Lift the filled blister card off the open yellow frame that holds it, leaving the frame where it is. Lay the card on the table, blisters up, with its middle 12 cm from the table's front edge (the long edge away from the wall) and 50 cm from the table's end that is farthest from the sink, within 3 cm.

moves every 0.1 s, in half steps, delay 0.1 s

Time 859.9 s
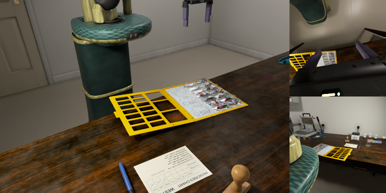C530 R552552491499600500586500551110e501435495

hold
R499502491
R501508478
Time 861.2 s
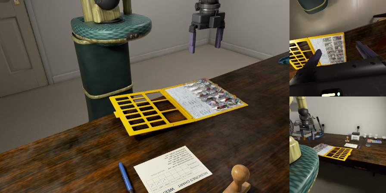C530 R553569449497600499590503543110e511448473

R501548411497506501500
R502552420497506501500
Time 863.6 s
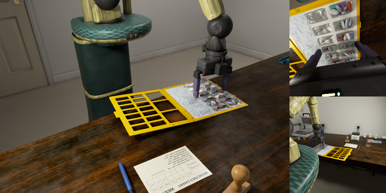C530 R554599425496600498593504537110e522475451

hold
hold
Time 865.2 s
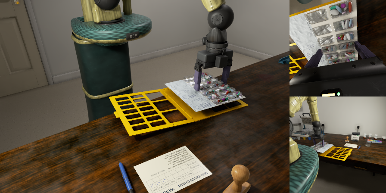C530 R554592425496600498593504537103e519470453

R500494500
R500498500
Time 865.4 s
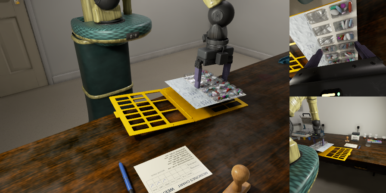C530 R554591425496600498593504537103e519469454

hold
R498500499500502500500
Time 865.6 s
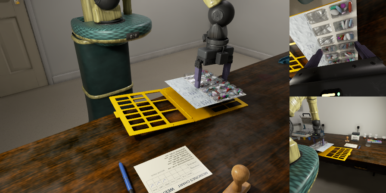C530 R554590425496600499593504537103e519469454

R491498492500508500500
R477496482500516500500
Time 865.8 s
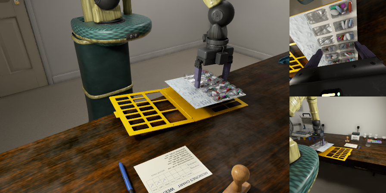C530 R554590425496600499593504536103e519469454

R460492465500530500500
R444490452500546500500
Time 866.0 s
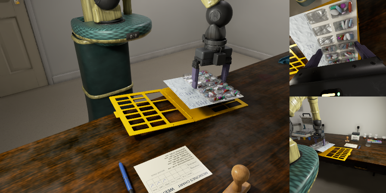C530 R549590421496600499597504524103e516468452

R431490442500564500500
R420490433500578500500e458496467
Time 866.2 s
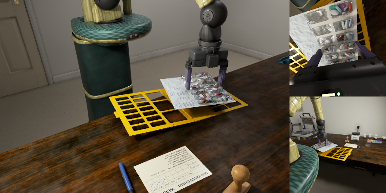C530 R544589416496600500600504508103e515467451

R414490428500584500500e454498465
R410490426500586500500e459500469
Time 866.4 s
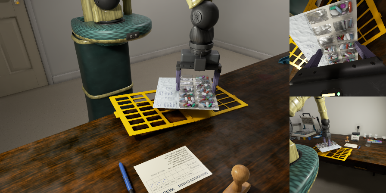C530 R535588409496600501597505477103e510467447

R406492429498586499500
R402494434500586500500
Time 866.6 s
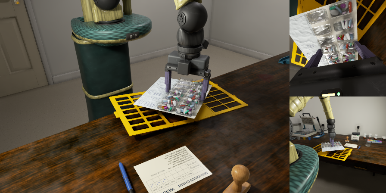C530 R525587401496600502584504446103e506467444

R399496437500586500500
R396498438498586499500
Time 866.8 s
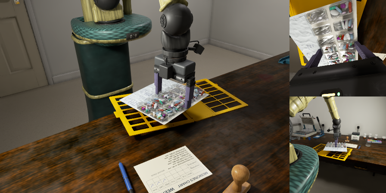C530 R514587393497600504562505422103e501468440

R394500443498586499500
R393500445500586500500
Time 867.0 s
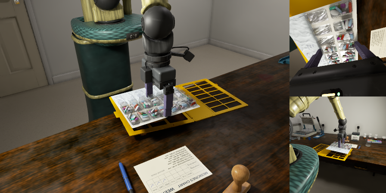C530 R502587387499600504533504406103e497469437

R393498450500586500500
R394498454500586500500
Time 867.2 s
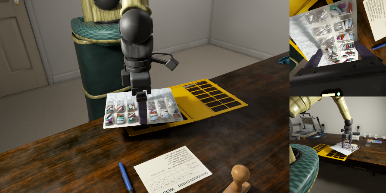C530 R491587381500600504500504400103e492471433

R393498460500586500500
R394500463500586500500
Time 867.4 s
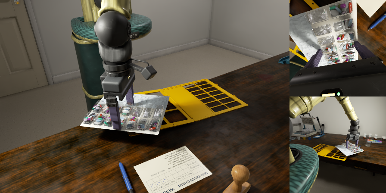C530 R479586376502600504467505406103e487473430

R400500465498580499500
R403500467498572499500
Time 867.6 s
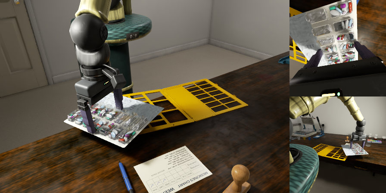C530 R468587372503600504439505421103e483475427

R411504468499558502500
R421510470499542502500
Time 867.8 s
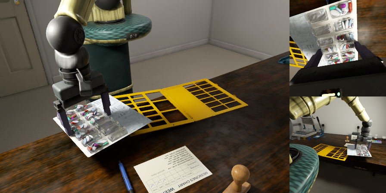C530 R457587368504600502420505440103e478478425

R441518475500524500500
R460528483500512500500
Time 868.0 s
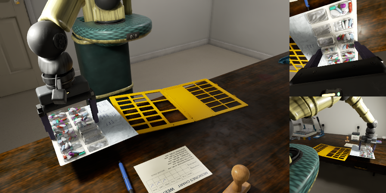C530 R449588365504600502413504452103e474482422

R483536495
R499540502
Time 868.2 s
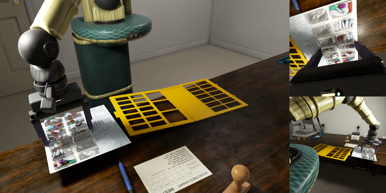C530 R446592363504600502411504454103e471486420

R514534508
R527522514
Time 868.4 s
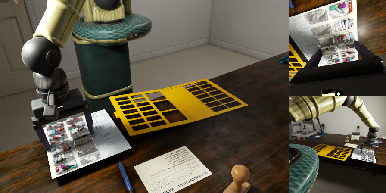C530 R447597364504600502411504454103e471489419

R537508520
R541500522
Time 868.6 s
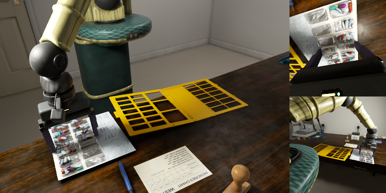C530 R450599366504600502411504455103e472489419

R544500519
R543500516
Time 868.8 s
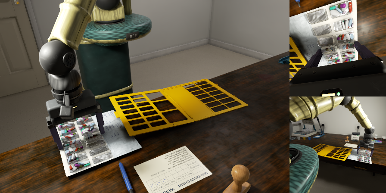C530 R454599368504600502411504455103e475488420

R533498514
R521498511
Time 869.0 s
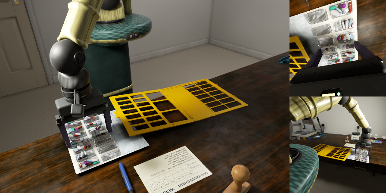C530 R459599370504600502411504454103e478486421

R510498507
hold
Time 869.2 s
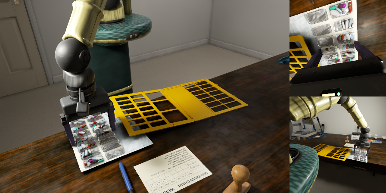C530 R460599371504600502411504454103e480486422

hold
hold
hold
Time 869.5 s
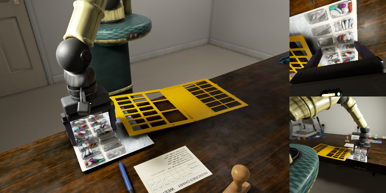C530 R461599371504600502411504454103e480485422

hold
R497500501
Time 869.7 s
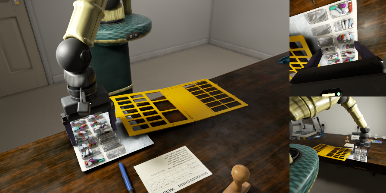C530 R461599371504600502411504454103e480485422

hold
R497498501
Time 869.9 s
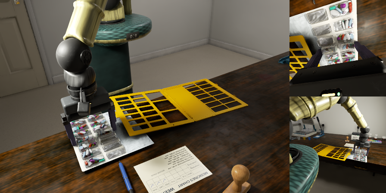C530 R461599371504600502411504454103e480485422

hold
hold
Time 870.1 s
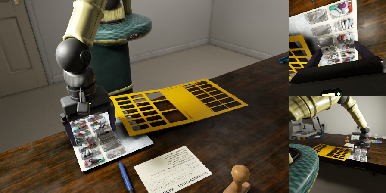C530 R460599371504600502411504454103e480485422

R506500501
R513500499
